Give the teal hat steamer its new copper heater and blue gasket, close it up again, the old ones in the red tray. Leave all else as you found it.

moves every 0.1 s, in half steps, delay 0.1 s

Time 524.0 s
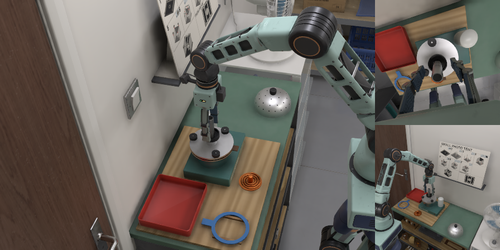C544 R495785539501600500532500595073e557670496

R501520498
R500510500
R500502500
R500500500
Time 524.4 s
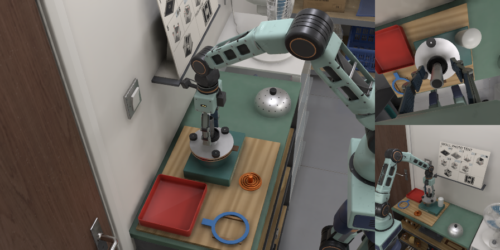C544 R496789540501600500532500595074e556671496

R498500499500500500460
R500500500500500500460
R500500500500500500460
R500500500500500500460
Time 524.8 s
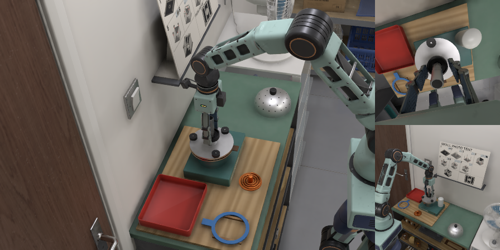C544 R495789540501600500532500595061e556671496

R500500500500500500490
R500500500500500500490
R500500500500500500490
hold
hold
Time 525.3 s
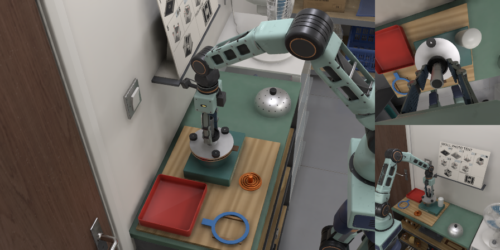C544 R496789540501600500532500595055e556671496

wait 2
R500474500
R500444500
R500414500
R502402501
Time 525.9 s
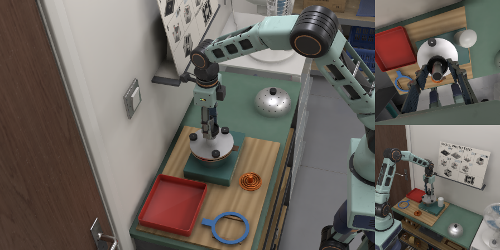C544 R495781540500600500532500595055e558669496

R506408502
R515426504
R539462512
R563500523
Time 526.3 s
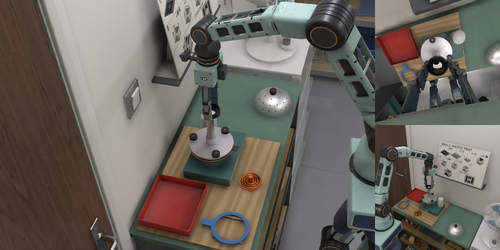C544 R498763540500600500532500595055e566664494

R578534530
R582556531
R578572527
R572576525
